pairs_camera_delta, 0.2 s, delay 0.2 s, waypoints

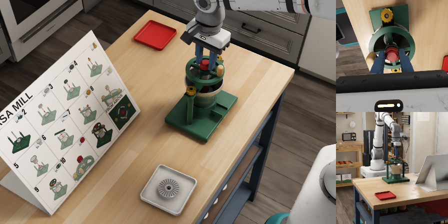R 104 -137 1286, 0 64 77, -80 -46 38, 30. Base. Camera 1116, 0 -64 -77

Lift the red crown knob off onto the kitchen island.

position x=-1 y=+0 z=+0 rotation rx=+0.1 ry=-26.9 rz=-31.6 grip=-12
